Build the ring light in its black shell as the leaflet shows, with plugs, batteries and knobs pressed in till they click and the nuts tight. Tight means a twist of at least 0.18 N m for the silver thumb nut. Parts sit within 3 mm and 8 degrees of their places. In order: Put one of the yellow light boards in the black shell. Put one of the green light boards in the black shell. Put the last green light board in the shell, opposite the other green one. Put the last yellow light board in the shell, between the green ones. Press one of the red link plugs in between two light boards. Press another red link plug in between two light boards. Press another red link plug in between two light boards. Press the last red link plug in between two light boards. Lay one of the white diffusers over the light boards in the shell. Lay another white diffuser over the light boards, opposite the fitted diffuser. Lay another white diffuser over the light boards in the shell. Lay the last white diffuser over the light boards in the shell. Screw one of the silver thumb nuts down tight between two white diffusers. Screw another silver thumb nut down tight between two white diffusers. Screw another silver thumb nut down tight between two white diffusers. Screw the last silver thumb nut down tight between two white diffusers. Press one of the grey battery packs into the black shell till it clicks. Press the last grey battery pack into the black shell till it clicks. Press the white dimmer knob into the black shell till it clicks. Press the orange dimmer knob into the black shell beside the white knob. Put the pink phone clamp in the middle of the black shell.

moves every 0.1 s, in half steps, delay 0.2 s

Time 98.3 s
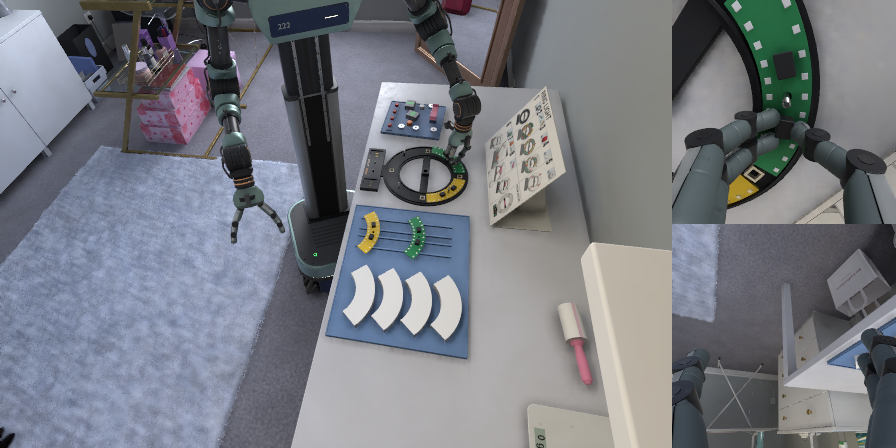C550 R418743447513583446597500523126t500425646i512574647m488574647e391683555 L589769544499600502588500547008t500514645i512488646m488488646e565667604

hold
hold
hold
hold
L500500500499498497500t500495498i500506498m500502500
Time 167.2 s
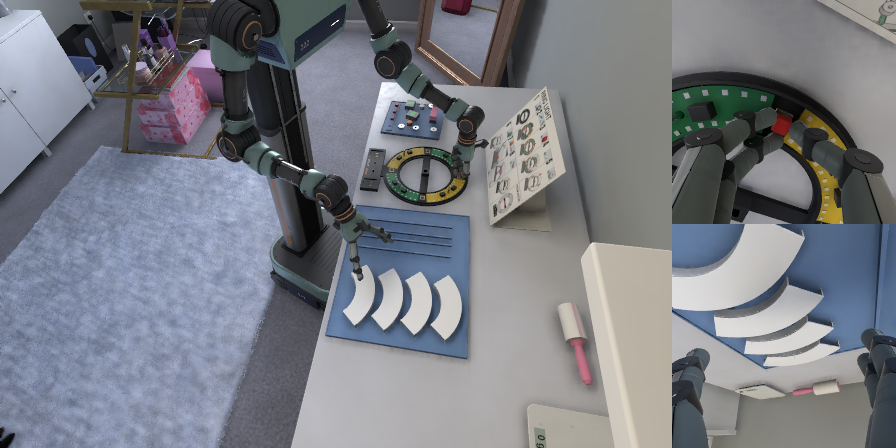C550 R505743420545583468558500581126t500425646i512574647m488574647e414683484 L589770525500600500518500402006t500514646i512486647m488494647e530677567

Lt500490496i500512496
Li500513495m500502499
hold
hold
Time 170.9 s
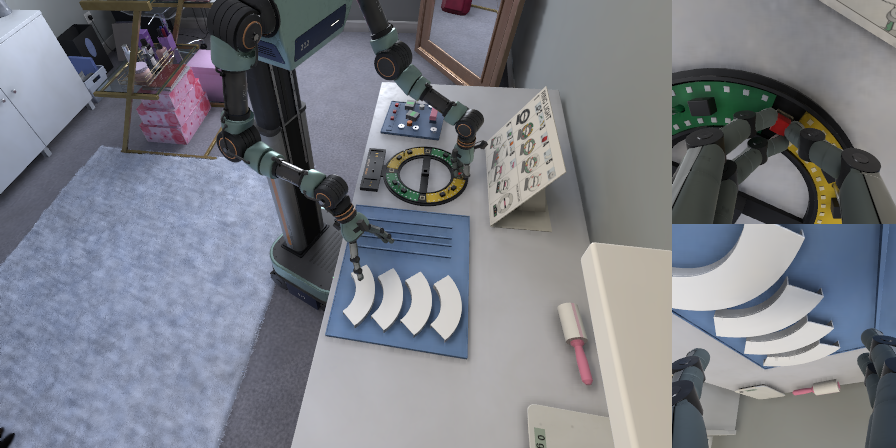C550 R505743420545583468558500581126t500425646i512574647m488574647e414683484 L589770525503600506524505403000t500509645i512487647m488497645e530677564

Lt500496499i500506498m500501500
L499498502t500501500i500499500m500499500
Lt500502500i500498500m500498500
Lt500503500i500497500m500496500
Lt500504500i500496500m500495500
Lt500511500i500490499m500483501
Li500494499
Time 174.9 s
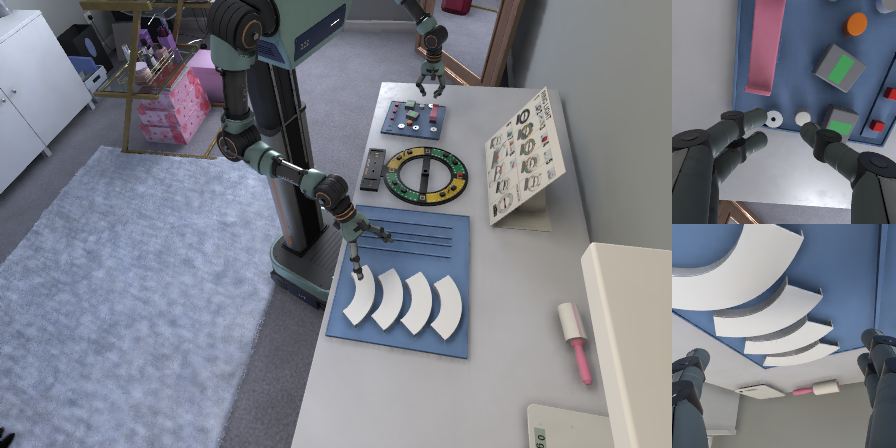C550 R505743420545583468558500581126t500425646i512574647m488574647e414683484 L576752627500600500401500517028t500523645i512478646m488478646e526638655

hold
L497498496
L496498495
hold
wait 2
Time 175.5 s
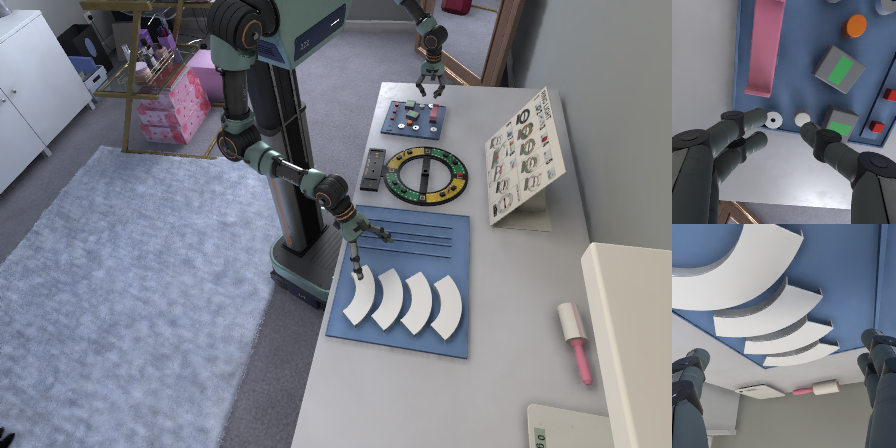C550 R505743420545583468558500581126t500425646i512574647m488574647e414683484 L575752627500600500401500517028t500523645i512478646m488478646e526638655

B500497503
B502487512
B505472525
B507458538
B509449546
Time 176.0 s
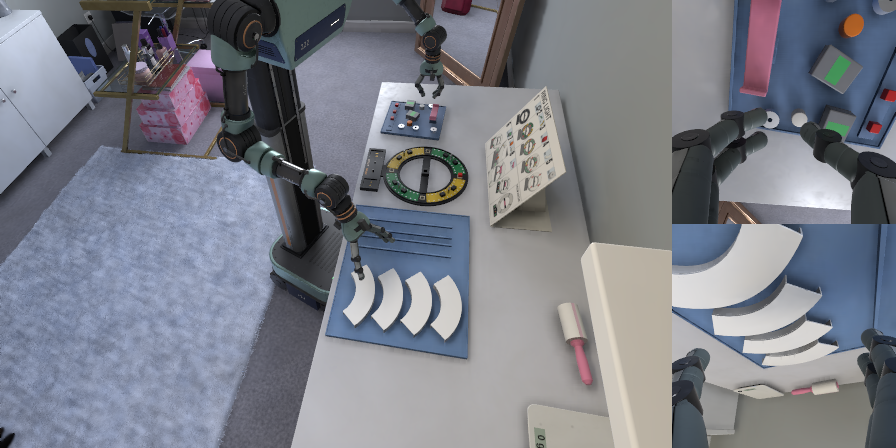C550 R507742420545583468556501583126t500425646i512574647m488574647e414683477 L572753628500600499401500514028t500523645i512478646m488478646e519638652

B510444551
B510443552
B509449547
B507460538
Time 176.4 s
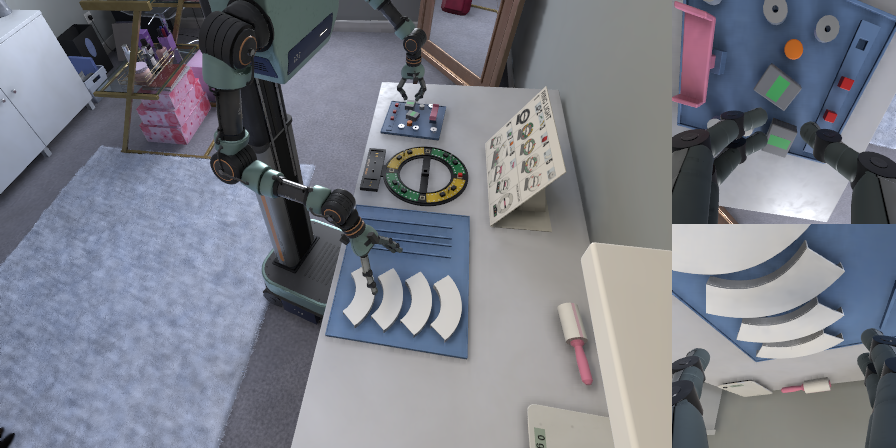C550 R514743406550583476544500590126t500425646i512574647m488574647e415683451 L549752622500600500400500500028t500523645i512478646m488478646e493638639

B505471528
B502488513
hold
hold
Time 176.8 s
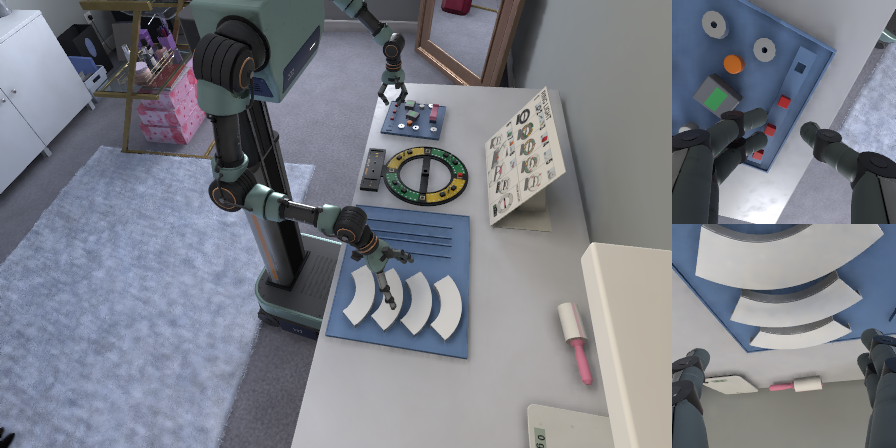C550 R522743398552583481535500594126t500425646i512574647m488574647e417683436 L535752616500600500401500490028t500523645i512478646m488478646e479638631

hold
hold
hold
L498504495t500498500i500502500m500502500
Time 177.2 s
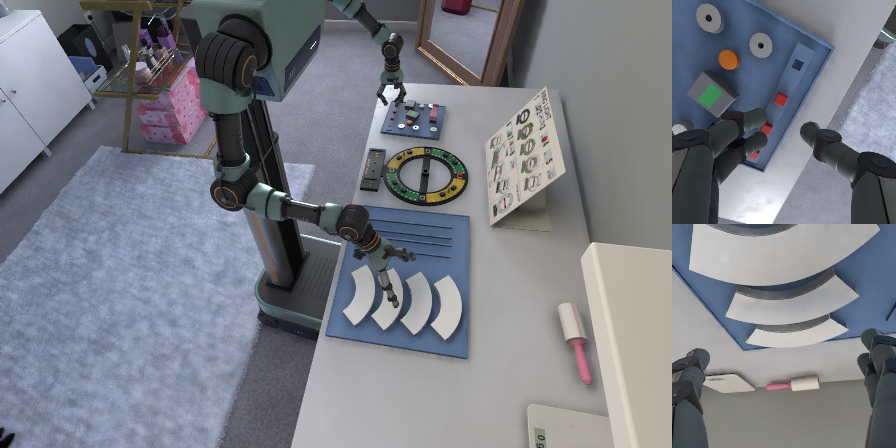C550 R522743401552583481535500594126t500425646i512574647m488574647e417683437 L535753618500600499401500490028t500523645i512478646m488478646e480638631

L499518497i500501500
L499532497t500494499i500505499m500505499
L499538497t500499500i500501500m500501500
L499542497t500494498i500506499m500505499
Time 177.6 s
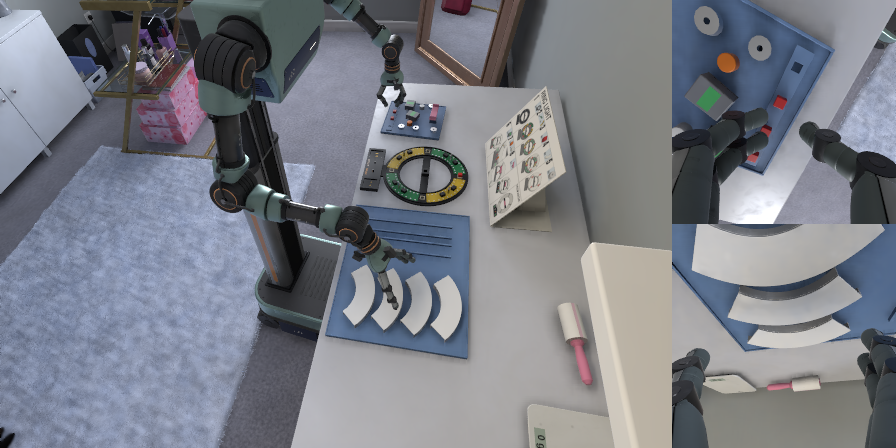C550 R522743399552583481535500594126t500425646i512574647m488574647e417683437 L535755617500600500401500490025t500521645i512479646m488480646e477644628

L499544497t500499500i500501500m500501500
L499540497t500495499i500504499m500504499
L499532497t500503502i500498501m500498501
L498520499
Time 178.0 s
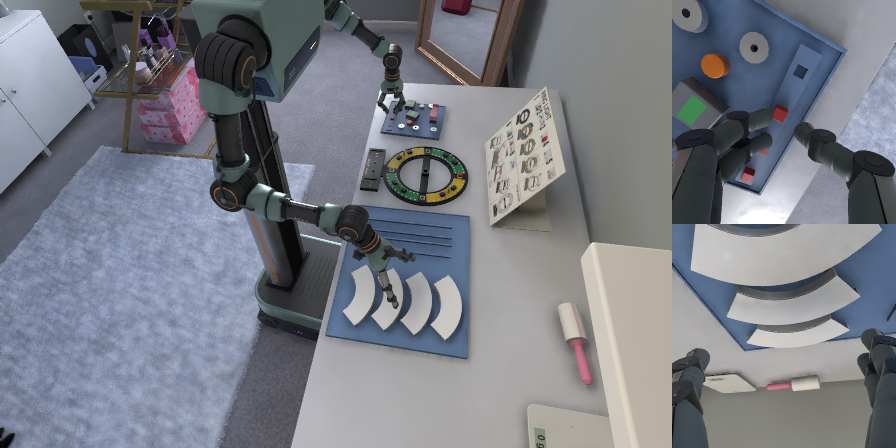C550 R522743400552583481535500594126t500425646i512574647m488574647e417683437 L535765617500600499401500490017t500517644i512483646m488483646e475656620

L498512499t500504501
L497504501
L498500499
hold
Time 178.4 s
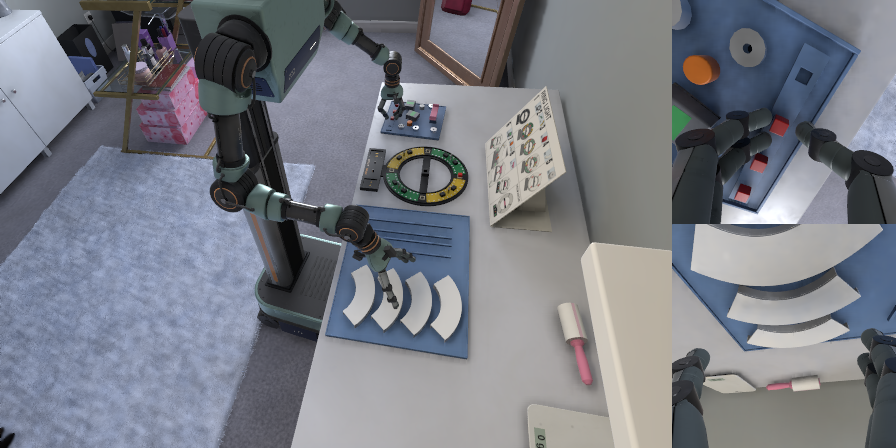C550 R522743400552583481535500594126t500425646i512574647m488574647e417683437 L535769617500600500401500490021t500520646i512481647m488481647e475659618

hold
hold
hold
L499498502
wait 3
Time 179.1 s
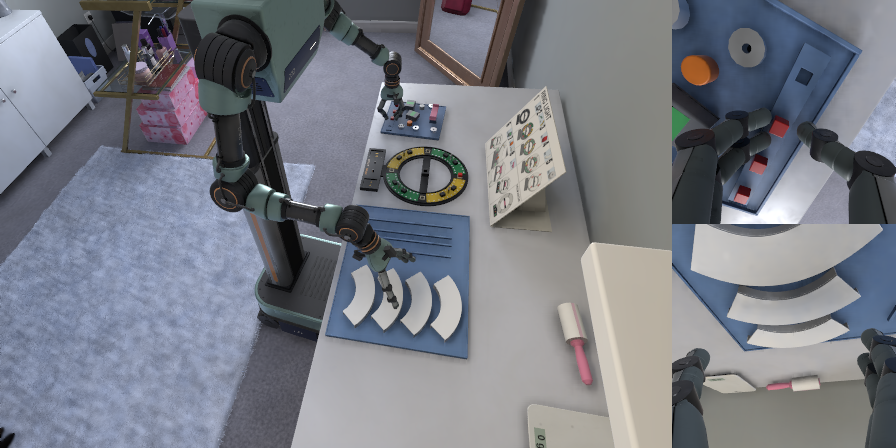C550 R522743400552583481535500594126t500425646i512574647m488574647e417683437 L535769617500600500401500490022t500520645i512481647m488481647e475659618

L501500503
L501500503503500499500
hold
hold
hold
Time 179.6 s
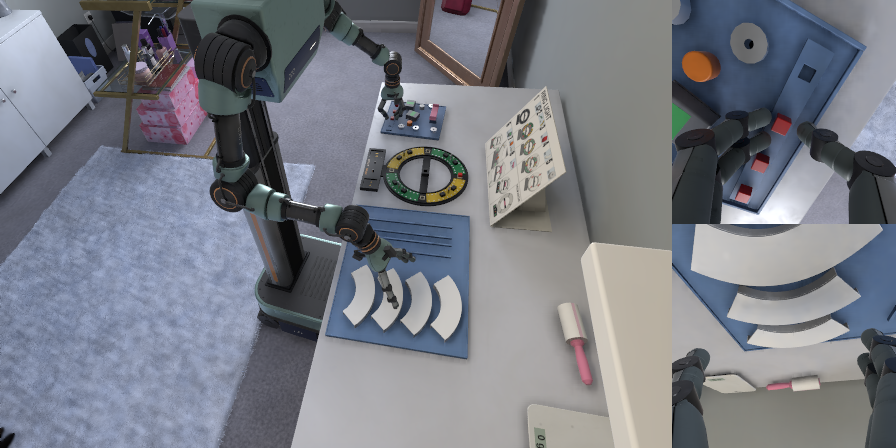C550 R522743400552583481535500594126t500425646i512574647m488574647e417683437 L536770617500600500401500490022t500520645i512481647m488481647e475659617

Lt500496500i500504500m500505500
Lt500495500i500505500
Li500505500m500506500
Lt500495500i500505500m500506500
Lt500495500i500501500m500506500
